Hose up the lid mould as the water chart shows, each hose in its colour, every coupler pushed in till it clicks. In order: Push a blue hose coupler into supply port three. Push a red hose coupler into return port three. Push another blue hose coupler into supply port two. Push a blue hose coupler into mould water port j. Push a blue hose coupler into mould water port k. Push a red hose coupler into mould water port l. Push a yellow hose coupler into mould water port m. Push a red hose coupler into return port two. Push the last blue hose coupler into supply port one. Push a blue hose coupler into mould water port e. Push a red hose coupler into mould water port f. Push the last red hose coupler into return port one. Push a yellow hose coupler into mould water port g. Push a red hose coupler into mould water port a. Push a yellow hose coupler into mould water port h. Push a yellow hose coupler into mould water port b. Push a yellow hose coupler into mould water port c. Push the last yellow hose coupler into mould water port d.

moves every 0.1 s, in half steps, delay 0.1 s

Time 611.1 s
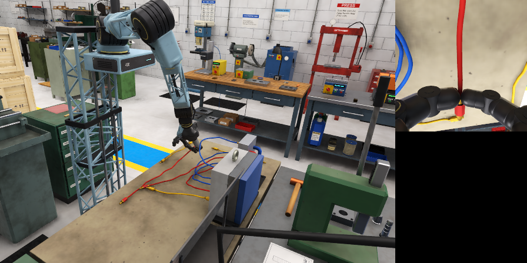C523 R506666567518594529427492568000t500486658i530607670m500509660r470600674e467506491

R504414482505534505500t500507496i500492504m500488493
R506422473505534505500t500508495i500492504m500486492
R505430460505534505500t500509495i500493503m500485491
R506444446505536505500
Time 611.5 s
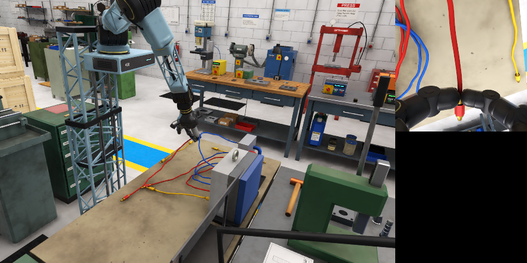C523 R507647562522594527449488585000t500486658i530598675m500509661r470595676e456490488

R510458437507536506500e462442504
R511472431507534504500e467454503
R510482428505534503500e467466499
R508490426505534503500e468478495
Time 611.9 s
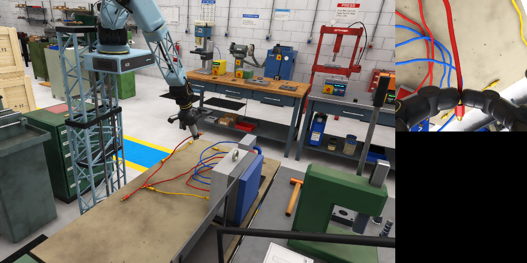C523 R508639548526593525474482595000t500486658i530594676m500509661r470595676e447477488

R509494422506534501500e470486495
R511500423506536501500
R513504423506536501500
R514506421506534501500
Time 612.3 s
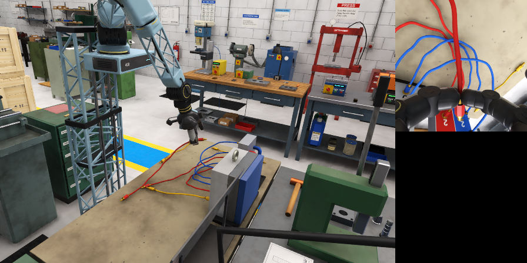C523 R510638531531593521500477597000t500486658i530594676m500509661r470595676e440473487

R516512418506534501500
R521520416504534501500
R526530420504536501500
R531548427506534499500
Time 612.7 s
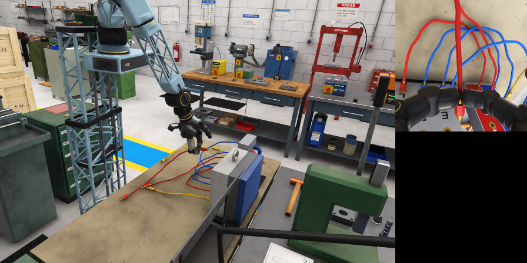C523 R514641513535592517526473593000t500486658i530594676m500509661r470595676e439474486

R536564440504530499500
R540568460502524498500
R533562472502518498500
R527550481500510498500
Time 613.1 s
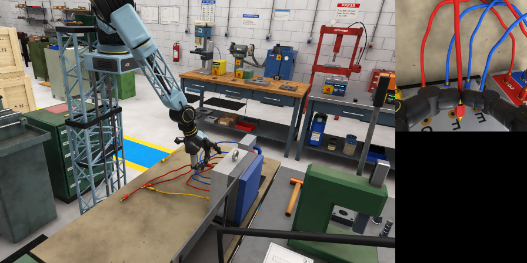C523 R522655502538591513544469584000t500486658i530594676m500509661r470595676e435491479

R523538491
R511520496
R502506498
Rt500507496m500489493r500499501
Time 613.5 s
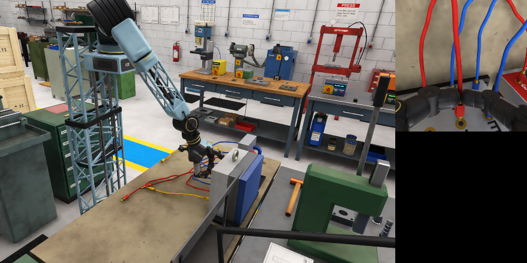C523 R525662500539591512547469583000t500486658i530594676m500509661r470595676e436502477

Rt500505498i500499501m500492496
R502502502e511494505
R501506504502500502500e558468525
R503504503503500505500t500505497e602446549
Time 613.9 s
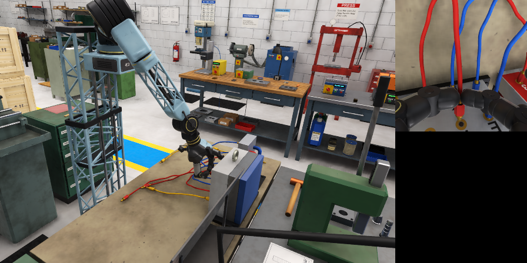C523 R525662500539591512547469583000t500486659i530594677m500509661r470594677e436502477

R508496500503500507500i500501500m500491495
R507490495503500507500
R507492495504500509500
R509492496504500509500t500506496m500490494r500501499
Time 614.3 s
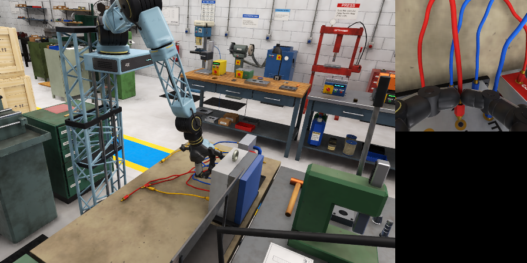C523 R527661499536592514548469582000t500486659i530595677m500509661r470594677e457491488

R515494497t500505497m500491495
R509500496i500499500m500492495r500500499
R503504495
R507504495
